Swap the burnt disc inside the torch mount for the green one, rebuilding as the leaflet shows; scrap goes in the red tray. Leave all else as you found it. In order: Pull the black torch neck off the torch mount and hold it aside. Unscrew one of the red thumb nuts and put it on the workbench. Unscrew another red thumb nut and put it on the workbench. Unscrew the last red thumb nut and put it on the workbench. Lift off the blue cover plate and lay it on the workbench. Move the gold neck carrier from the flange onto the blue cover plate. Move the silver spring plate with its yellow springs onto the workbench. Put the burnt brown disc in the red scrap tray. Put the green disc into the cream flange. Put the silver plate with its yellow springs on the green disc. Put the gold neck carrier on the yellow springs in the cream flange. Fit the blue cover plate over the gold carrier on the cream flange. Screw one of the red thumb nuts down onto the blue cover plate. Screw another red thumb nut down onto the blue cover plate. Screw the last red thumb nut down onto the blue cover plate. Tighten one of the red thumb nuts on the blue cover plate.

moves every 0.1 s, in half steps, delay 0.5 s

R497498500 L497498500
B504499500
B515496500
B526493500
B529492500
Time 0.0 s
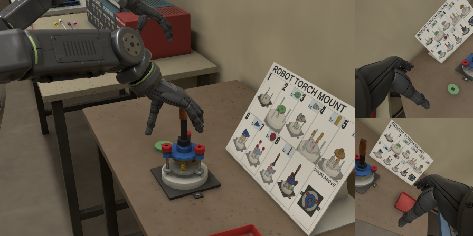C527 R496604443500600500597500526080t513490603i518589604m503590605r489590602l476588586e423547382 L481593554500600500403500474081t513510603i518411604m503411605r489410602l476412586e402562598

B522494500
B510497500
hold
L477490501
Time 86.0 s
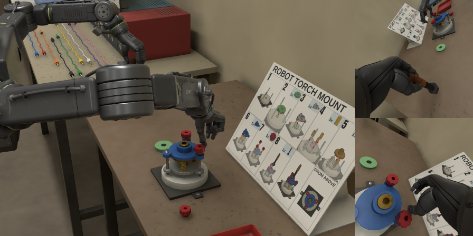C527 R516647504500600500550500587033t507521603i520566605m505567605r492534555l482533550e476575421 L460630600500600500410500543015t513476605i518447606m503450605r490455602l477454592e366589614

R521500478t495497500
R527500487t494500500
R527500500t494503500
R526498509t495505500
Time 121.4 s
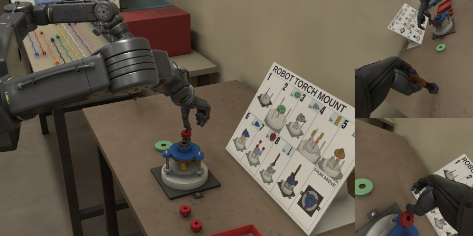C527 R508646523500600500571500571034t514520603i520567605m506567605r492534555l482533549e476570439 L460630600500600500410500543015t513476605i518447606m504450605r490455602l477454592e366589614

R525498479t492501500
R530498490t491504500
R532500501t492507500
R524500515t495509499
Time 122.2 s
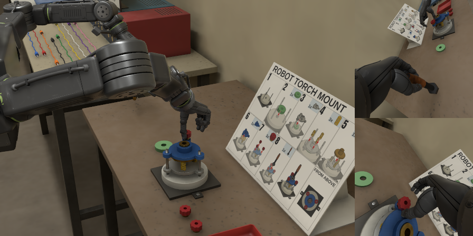C527 R509647516500600500571500571049t512506605i520567605m506567605r492534555l482533549e476569433 L460629599500600500410500543015t512476605i518447606m504449605r490455602l477454592e366589614

R472500514t506499501
R468500504t507496501
R465500494t507493502
R470502480t506490502
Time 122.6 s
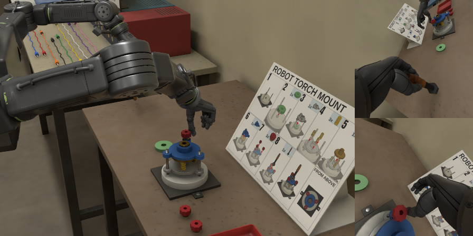C527 R512647520500600500571500571039t507515603i520567605m506567605r492534555l482533549e476570437 L460630600500600500410500543015t512476605i518447606m504449605r490455602l477454592e366589614

R480502470t503488501
R494502464t500488501 Lt503486496
R506500465t497491500
R517500470t495494500
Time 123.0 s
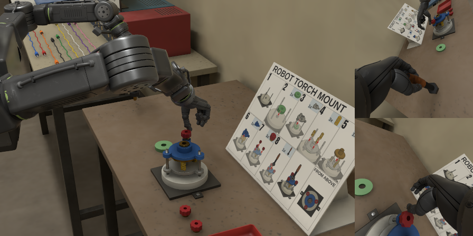C527 R508646523500600500571500571033t511521603i520567605m506567605r492534555l482533549e476569440 L460630600500600500410500543015t512476605i518447606m504449605r490455602l477454592e366589614

R525498479t494499500
R529498491t495502500e505518494
R528498503t496505500e506522502
R519500514t498507500
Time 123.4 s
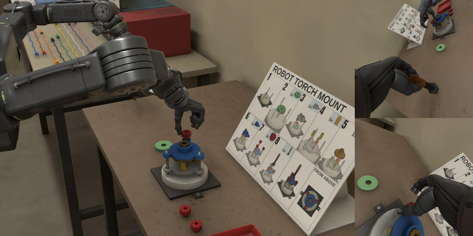C527 R505647519500600500571500571045t518509605i520567605m506567605r492534555l482533549e476568436 L460629600500600500410500543015t513476605i518447606m504449605r490455602l477454592e366589614

R515498521t500508499
R509490524t502507499
R508482523t504506500
R501476518t504503500
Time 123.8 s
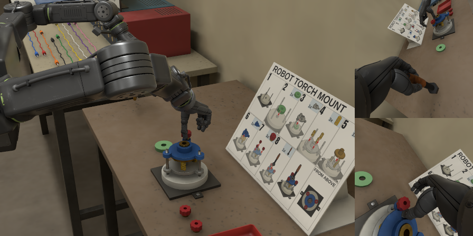C527 R510647516500600500571500571050t512504605i520567605m506567605r492534555l482533549e476569433 L460630600500600500410500543015t513476605i518447606m504450605r490455602l477454592e366589614

R494476508
R473482485t501499500
R456490465
R449496455t500498500
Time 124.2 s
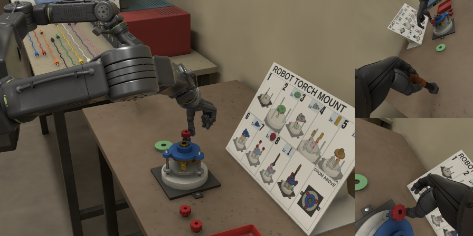C527 R513646519500600500571500571043t509511604i520567605m506567605r492534555l482533549e477572436 L460630600500600500410500543015t513476605i518447606m504450605r490455602l477454592e366589614

R452498460e493484465
R467500474
hold
hold
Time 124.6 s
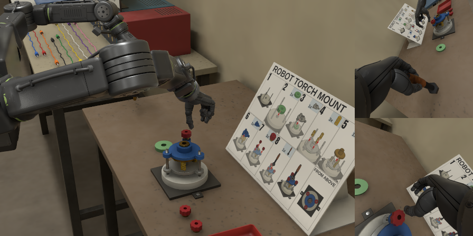C527 R512643521500600500571500571040t513514604i520567605m506567605r492534555l482533549e476570437 L460630600500600500410500543015t513476605i518447606m504450605r490455602l477454592e366589614

hold
hold
R498498496
hold
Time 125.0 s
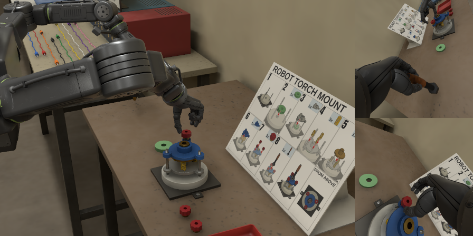C527 R504642515500600500571499571042t513512604i520567605m506567605r492534555l482533549e475567430 L460629600500600500410500543015t513476605i518447606m504450605r490455602l477454592e366589614

R498498496
hold
hold
R501512506
R503526512
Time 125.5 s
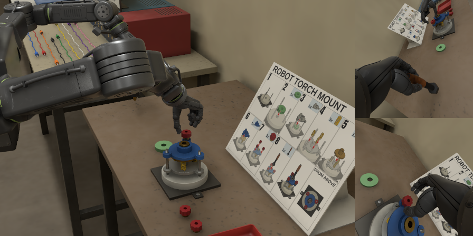C527 R503642515500600500571500571042t513512604i520567605m506567605r492534555l482533549e475567429 L460630600500600500410500543015t513476605i518447606m504450605r490455602l477454592e366589614

R509526512
R516516505
R524506495
R528502489t499502501
R532500494t498505501
R530500503t498507500
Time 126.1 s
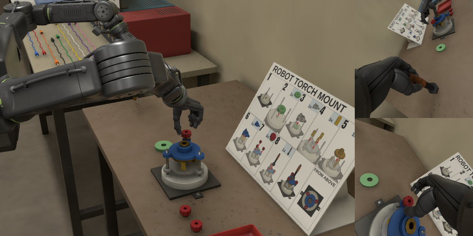C527 R504644515500600500571500571042t513512604i520567605m506567605r492534555l482533549e476569431 L460629600500600500410500543015t513476605i518447606m504450605r490455602l477454592e366589614

R524498515t499508500
R513498522
R500498527t502505500
R490498527e499498532
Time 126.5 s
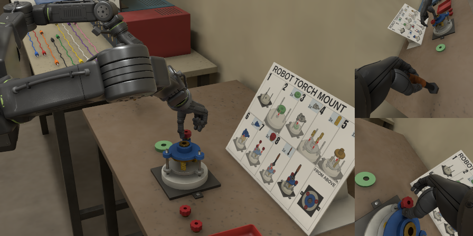C527 R507647516500600500571500571047t514507604i520567605m506567605r492534555l482533549e476571432 L460629600500600500410500543015t513476605i518447606m504450605r490455602l477454592e366589614

R479498522t504501500
R471498516t506498500
R466500505t507495500
R466500492t507492501
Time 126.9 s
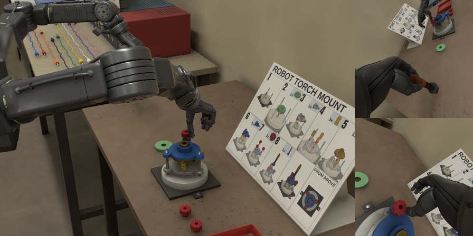C527 R512647518500600500571500571041t510513605i520567605m506567605r492534555l482533549e477572434 L460630600500600500410500543015t513476605i518447606m504450605r490455602l477454592e366589614

R471500479t505489501
R480500470t502488501
R493502465t498488501
R506500465t496491500
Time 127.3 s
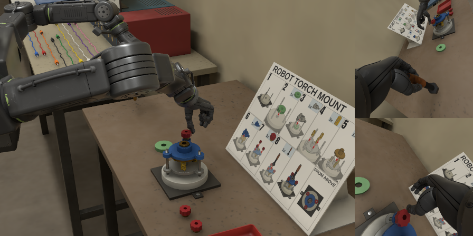C527 R510646522500600500571500571034t509520604i520567605m506567605r492534555l482533549e476571438 L460630600500600500410500543015t513476605i518447606m504450605r490455602l477454592e366589614

R517500470t494494500
R524498478t493499500
R527498490t494503500
R528498503t496504500e501500516
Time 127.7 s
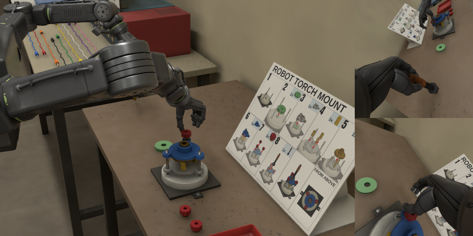C527 R505646521500600500571500571040t518515604i520567605m506567605r492534555l482533549e476570436 L460630600500600500410500543015t513476605i518447606m504450605r490455602l477454592e366589614

R522498514t499505500
R513498522t501505500
R501498526t502505500
R491498528t504506500
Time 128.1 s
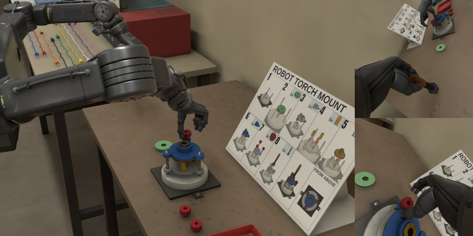C527 R507647516500600500571500571050t515505604i520567605m506567605r492534555l482533549e476571432 L460629600500600500410500543015t513476605i518447606m504450605r490455602l477454592e366589614

R487490528
R485482527t507503500
R484476518t508500501
R483476503t504499500
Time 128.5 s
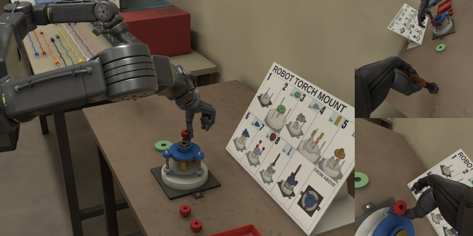C527 R512647518500600500571500571046t509508604i520567605m506567605r492534555l482533549e476571435 L460630600500600500410500543015t513476605i518447606m504450605r490455602l477454592e366589614

R478482476t500498500
R470490453500500500500t498498500
R465496442e494484454
R469498447e494486458
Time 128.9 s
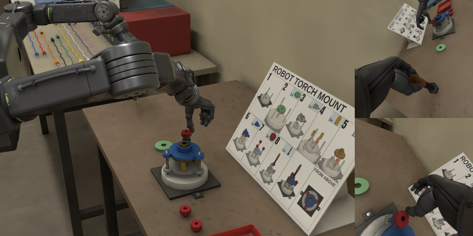C527 R511645523500600500571500571040t511514604i520567605m506567605r492534555l482533549e476571439 L460630600500600500410500543015t513476605i518447606m504450605r490455602l477454592e366589614

R478498466e495490476
R487500483
hold
hold
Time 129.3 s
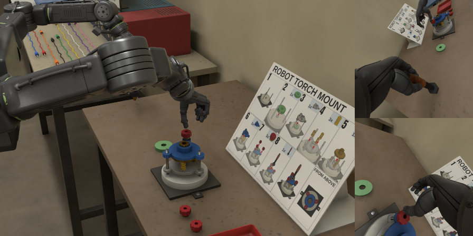C527 R508642521500600500571500571041t514513604i520567605m506567605r492534555l482533549e476568436 L460630600500600500410500543015t513476605i518447606m504450605r490455602l477454592e366589614

hold
R501512506
R502526514
R509526514
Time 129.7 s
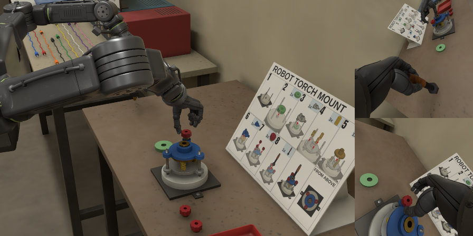C527 R503642514500600500571500571042t513512604i520567605m506567605r492534555l482533549e475566430 L460629600500600500410500543015t513476605i518447606m504450605r490455602l477454592e366589614

R518518506
R524506495
R528502489
R530502493t498505500
